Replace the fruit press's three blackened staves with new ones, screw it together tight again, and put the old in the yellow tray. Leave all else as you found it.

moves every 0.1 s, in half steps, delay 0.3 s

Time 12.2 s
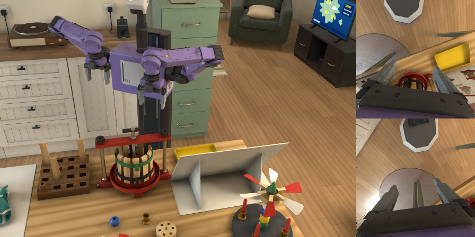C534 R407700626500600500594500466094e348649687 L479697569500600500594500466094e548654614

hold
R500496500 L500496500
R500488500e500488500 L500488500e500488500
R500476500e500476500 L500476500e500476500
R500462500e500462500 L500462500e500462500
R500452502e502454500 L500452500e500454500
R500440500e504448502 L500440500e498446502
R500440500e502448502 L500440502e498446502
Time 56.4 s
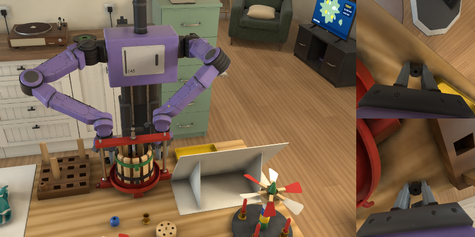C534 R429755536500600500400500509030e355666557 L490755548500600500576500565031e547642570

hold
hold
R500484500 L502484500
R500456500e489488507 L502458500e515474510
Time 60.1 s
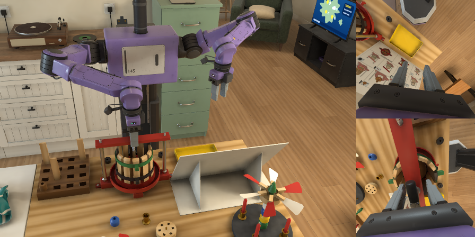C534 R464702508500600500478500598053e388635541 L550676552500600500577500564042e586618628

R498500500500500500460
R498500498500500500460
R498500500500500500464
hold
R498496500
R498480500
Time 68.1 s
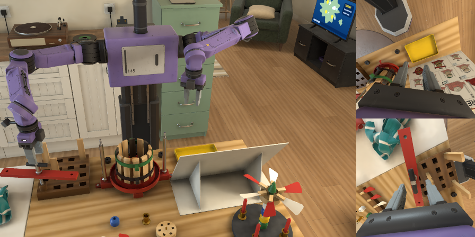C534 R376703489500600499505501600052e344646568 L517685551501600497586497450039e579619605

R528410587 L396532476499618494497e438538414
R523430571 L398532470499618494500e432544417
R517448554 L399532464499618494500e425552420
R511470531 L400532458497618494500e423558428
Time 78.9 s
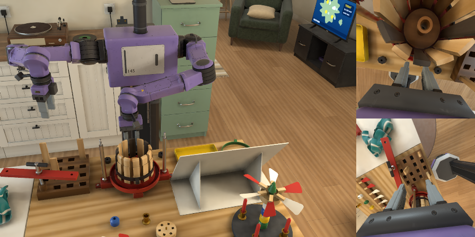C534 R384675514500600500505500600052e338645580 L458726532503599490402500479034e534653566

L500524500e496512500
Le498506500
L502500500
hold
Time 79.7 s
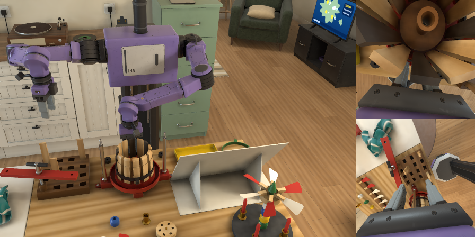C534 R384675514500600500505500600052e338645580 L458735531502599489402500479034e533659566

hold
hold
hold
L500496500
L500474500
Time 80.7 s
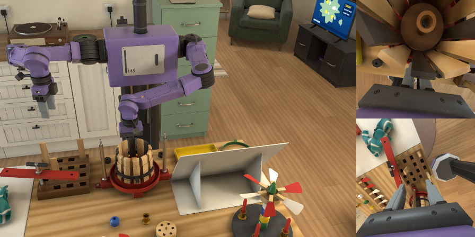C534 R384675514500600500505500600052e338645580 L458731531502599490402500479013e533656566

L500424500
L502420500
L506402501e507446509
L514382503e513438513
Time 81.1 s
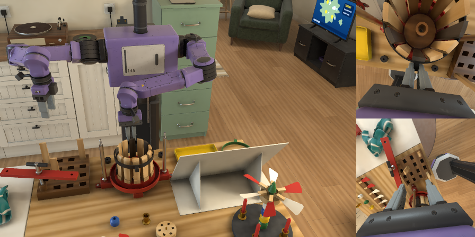C534 R384675514500600500505500600052e338645580 L458715531502599490402499479013e535647567

L535370507e532434521
L563372514500504498500e553434529
L596394521500506498500e584446540
L624418526500508498500e607462553
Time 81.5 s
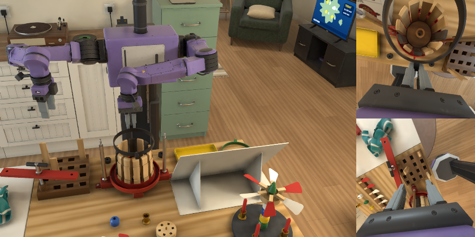C534 R384675514500600500505500600052e338645580 L460697531502599489402499479013e538636569

L644448530502508500500e623486562
L654470533502508500500e629504575
L659488538502508498500e626518585
L659496542500508498500e619526596
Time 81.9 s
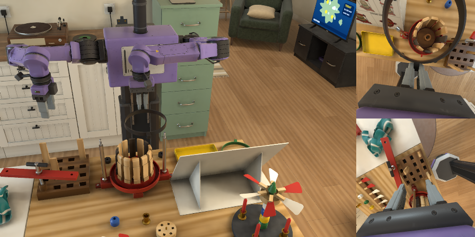C534 R384675514500600500505500600052e338645580 L474679535502599489402500482013e550629575

L658500546500508498500e610534607
L656502551500508498500e599538618
L653502557502508498500e586540627
L653502563502508498500e571540636
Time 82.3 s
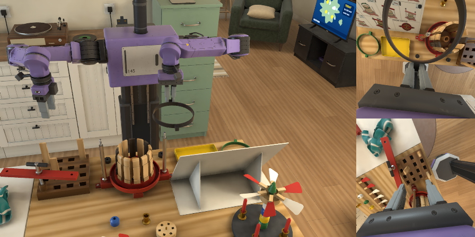C534 R384675514500600500505500600052e338645580 L502675541501599489401499487013e573631590

L650502569502510498500e558544644
L645502574500510498500
L641504580500508498500
L637512584500508498500
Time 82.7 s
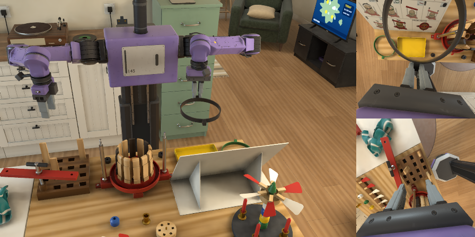C534 R384675514500600500505500600052e338645580 L534675553500599489400499493013e593640620

L629536581502508498500
L617564576502508498500
L598598564502506498500
L581622552
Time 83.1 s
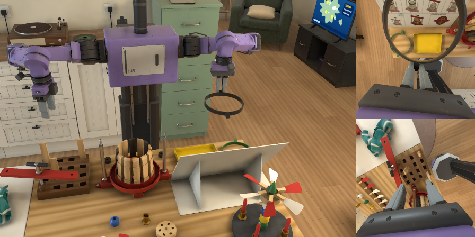C534 R384675514500600500505500600052e338645580 L556676565500599489400499498013e596647641

L560642540500504498500e468532579
L543652530e472522560
L528658521e482510540
L519658514e490510517
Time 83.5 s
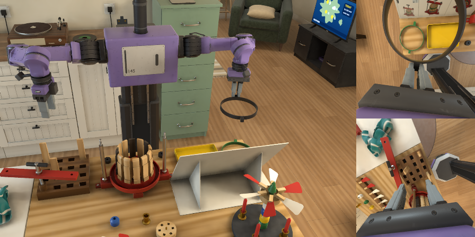C534 R384675514500600500505500600052e338645580 L576694578499599490400500502013e590657666

L511654509e500508498
L508642505
L504618504
L500586502
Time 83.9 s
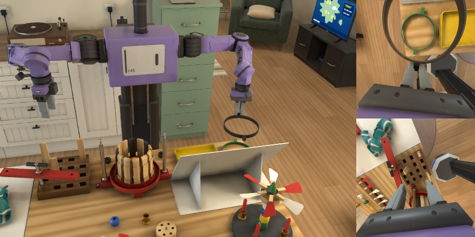C534 R384675514500600500505500600052e338645580 L582723582500600490400500503013e588659670

L500550502
hold
L500504500
hold
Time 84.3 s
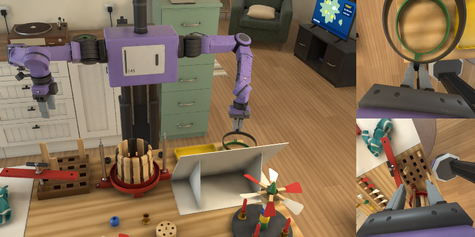C534 R384675514500600500505500600052e338645580 L582743582500600490400500503013e590659666

hold
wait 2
L498510500498502502500
L498522500498504502500
L500530500
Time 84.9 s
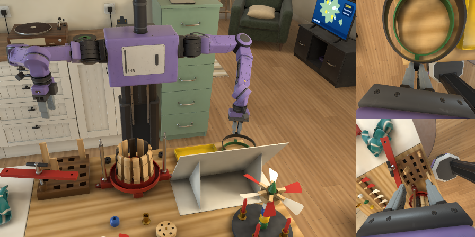C534 R384675514500600500505500600052e338645580 L582745582500599490400501503013e590659666

L500528498498502500500
L500518500
hold
hold
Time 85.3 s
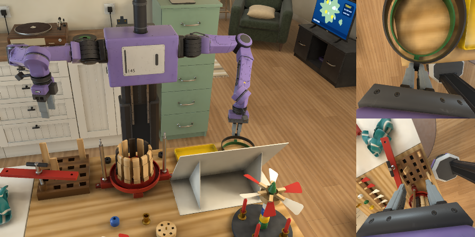C534 R384675514500600500505500600052e338645580 L582748582499599489400500505013e591659664

hold
hold
L500500498500500500515
hold
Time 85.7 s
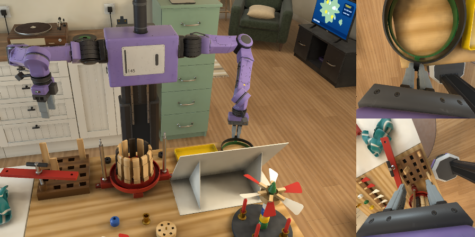C534 R384675514500600500505500600052e338645580 L582750582499599489400500505013e591659663

hold
hold
R506502501500500500497 L500496502
R542512506500496500500 L500472500
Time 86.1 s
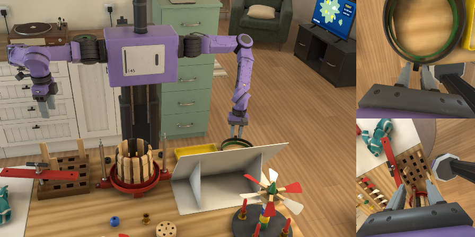C534 R384675514500600500505500600052e338645580 L582750582499599489400500505028e591659663

R585526510500492500494 L500442498
R625538514500488500500 L501410490502500500500
R643544516500486500496 L502388482
R653548519500484500500e553470427 L503372470506500501500
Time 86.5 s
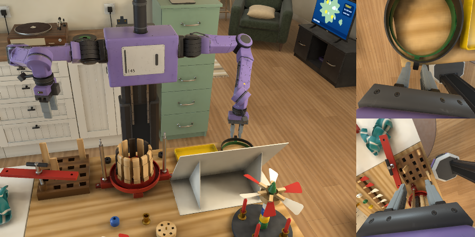C534 R391677515500600500503500600044e339644577 L582746582499599489400500505028e590659665

R653550519500484500496e566474420 L502362462506500501500
R655550519500484498500e576478417 L502356456508500501500
R653552517500484498496e589482416 L500354456508500501500
R653554517500486498500e598488419 L502356456508500501500
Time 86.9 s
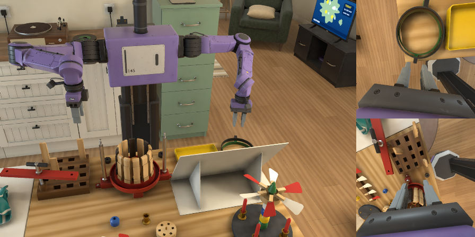C534 R417686519499600500493500600036e348638565 L582724578499600491400500505028e590659666

R647556516498486498500e608500424 L502358456508500499500
R631556515498488498500 L502364456508500499500
R607554512498490498500 L500372460508500499500
R569552509500492498500 L499396468
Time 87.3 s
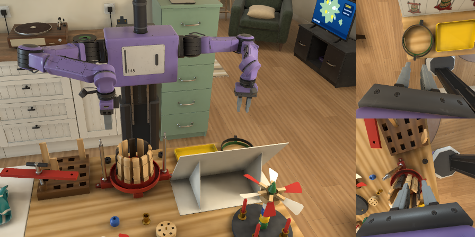C534 R441695521498600501485499599032e361635553 L583701571499600495400499505028e593655658

R536546504500496498497 L498422476504500500500
R512530501 L497456486
R502514500498500498500
hold
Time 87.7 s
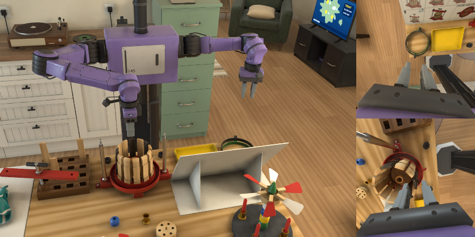C534 R460705524499600501479499598029e380637543 L583678564499600499400499505028e596648643

hold
hold
R500500500 L500500500
hold
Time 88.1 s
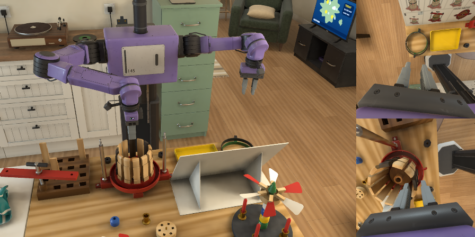C534 R460707524499600500478500598029e380638542 L583675563499600500400499505028e596647642

hold
hold
hold
R498500500
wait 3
R500516498
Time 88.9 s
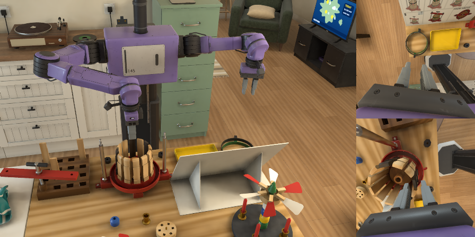C534 R460707524499600500479500598029e380638542 L583675563499600500400499505028e596647642

R500532496500500498500e500522496
R500542498e503530494
R498538498
R498524500
R500510500500500500470
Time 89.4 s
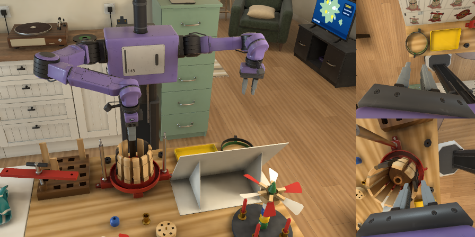C534 R460711523500600500479500598029e380641542 L583675563499600500400499505028e596647642

R500502500
hold
hold
R500496500
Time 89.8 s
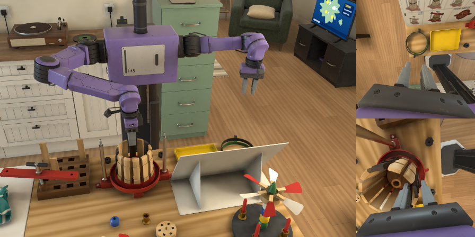C534 R460715523500600500479500598011e380643542 L583675563499600500400499505028e596647642

R500480500
R500456500
R500428500e495468508
R500406500e493458511
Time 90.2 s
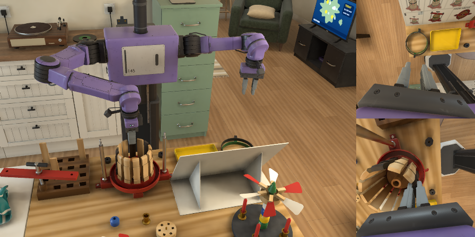C534 R460714523500600500479500598011e380642542 L583675563499600500400499505028e596647642

R500384500e497448514
R500372500e500438518
R500372500e504438518
R504382502e508442519
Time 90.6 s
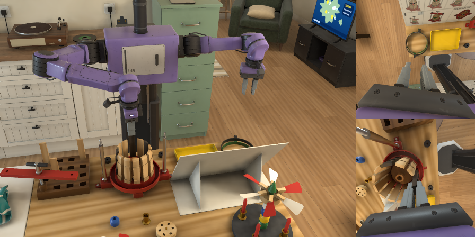C534 R460698523500600500479500598011e379635544 L583675563499600500400499505028e596647642

R518408504500500498500e515458512
R537438510499498492500
R575478517499498486500
R610510525498496478500
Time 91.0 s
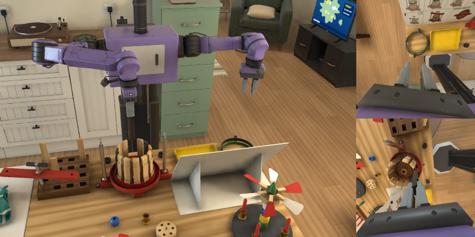C534 R460678523500600500479500598011e379627546 L583675563499600500400499505028e596647642

R636538531497496474500e567528470
R648556533495496469500e572546467
R649566535495496467500e575552469
R647572534495496467500e579554476
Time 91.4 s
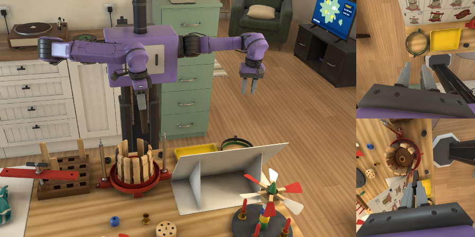C534 R478676527512599499477504597011e389625544 L583675563499600500400499505028e596647642

R643574534495496467500e582556482
R643578534495498467500e582560488
R642580532495498469500e587564494
R637582534495498469500e586570500
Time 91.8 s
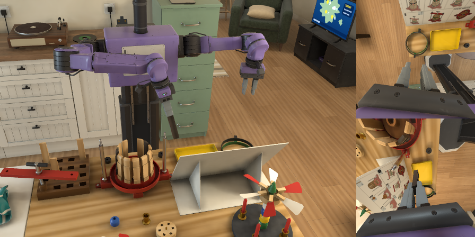C534 R502687533528596497476510597011e401631540 L583675563499600500400499505028e596647642

R622580530495496473500e580566508
R602576526496498476500e567564511
R567568517498498484500
R535556509
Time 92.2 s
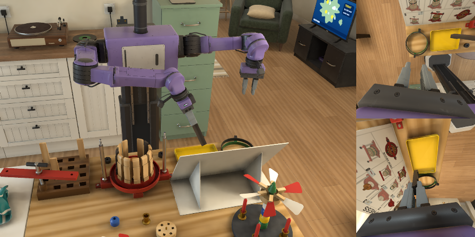C534 R527701539545589495477517596011e417643539 L583675563499600500400499505028e596647642

R510536503498500496500
R500516500498500498500
hold
hold
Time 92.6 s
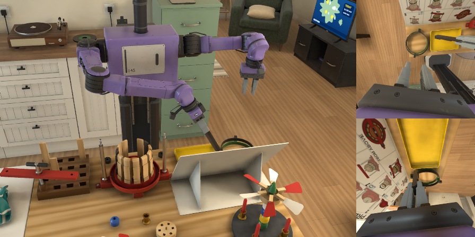C534 R539714542552585495477520595011e427653541 L583675563499600500400499505028e596647642

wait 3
R504526504
R509552509e514528505
R509564511e515534508
R504556504e510532505
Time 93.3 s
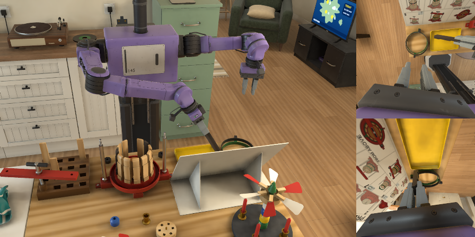C534 R539714542553585494477521595011e427653541 L583675563499600500400499505028e596647642

R492540499e496522502
R478536494
R467528489
R461530486500502502500
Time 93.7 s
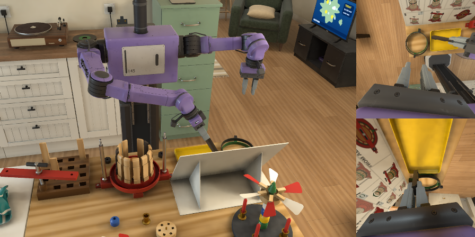C534 R540725543553585494477521595011e429659542 L583675563499600500400499505028e596647642

R458538482
R462542480499502506500
R464546480499500506500e478520496
R470546483e480524498
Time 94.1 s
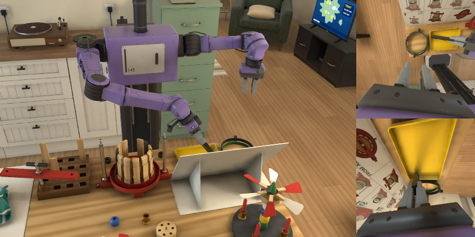C534 R535729542554584494478521595011e425661541 L583675563499600500400499505028e596646642

R470548483
R473548485500500504500
R475552486499500506500
R481554486
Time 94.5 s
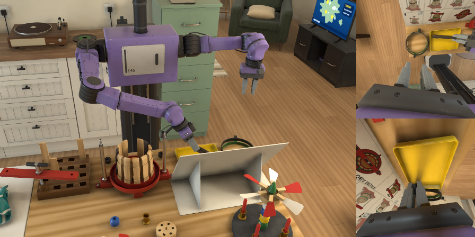C534 R528737538553585494478521595011e419665540 L583675563499600500400499505028e596647642

R485554487499500506500
R489548487e505526507
R493532493
R496516498
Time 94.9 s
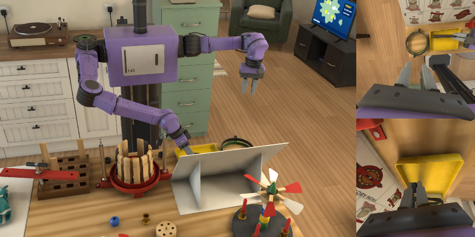C534 R525745535552585493478521595011e418667540 L583675563499600500400499505028e596647642

R498506500498500504500
hold
hold
R500502500500498504512
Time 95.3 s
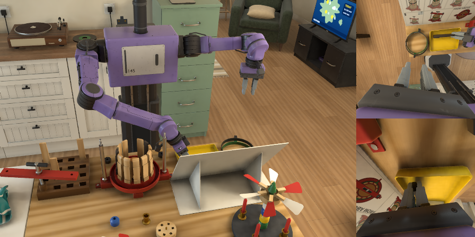C534 R523751534551586493478520595011e418671541 L583675563499600500400499505028e596647642

hold
hold
R500498500500500502500
R496494502
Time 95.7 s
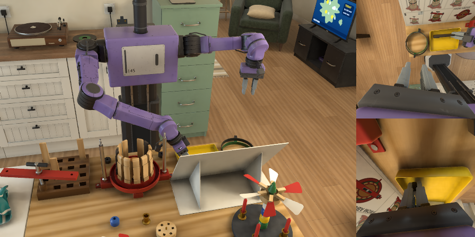C534 R523751534551586493478521595023e418671541 L583675563499600500400499505028e596647642

R484472502
R470448503
R463434504e455458484
R465432507e455462488
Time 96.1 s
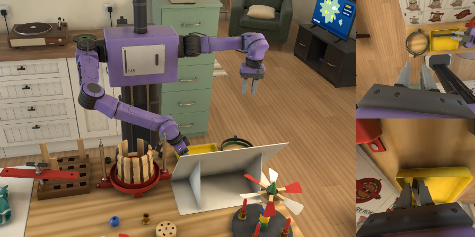C534 R523751534550586493477521595023e419670541 L583675563499600500400499505028e596647642

R476418504e463458490
R486396501500498500500e475440492
R484374498498492504500e471426491
R474360499493486507500e466420497
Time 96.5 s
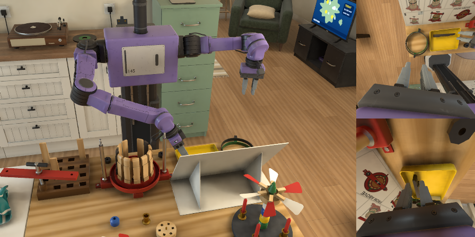C534 R517741535550586493478521595023e412664538 L583675563499600500400499505028e596647642

R450368497489476513500e452424501 Le500500500
R426388495484464517503e441434506
R398426490480450522500e427454511
R377450482477438528500e418470514
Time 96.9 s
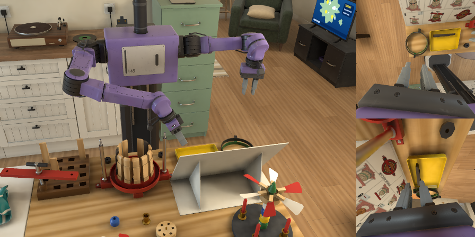C534 R514720534549587493473522594023e406652537 L583675563499600500400499505028e596647642

R358476470477424534500e412488518
R350484455476414536500e411496521
R349488437480408536500e423500523
R355490420482408536504e440504520
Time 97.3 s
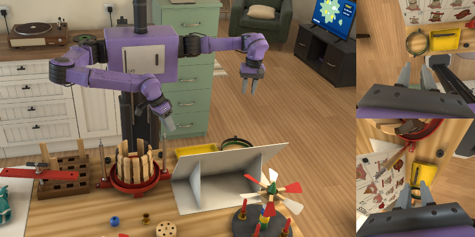C534 R497704533539592494446528579026e393642539 L583675563499600500400499505028e596647642

R364492406489410535500e456508516
R375498401493412533500e473512509
R396508411497424528500e485514505
R416520430500440522500e496516500
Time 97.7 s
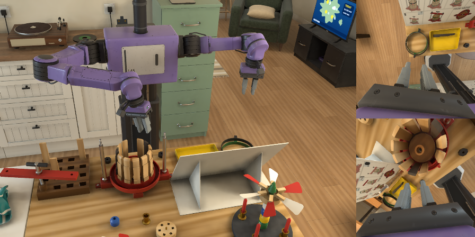C534 R467701520518598497406518527030e376642543 L583675563499600500400499505028e596647642

R448534457501464514500e496520500
R474542479499482508500e502522496
R493532493
hold
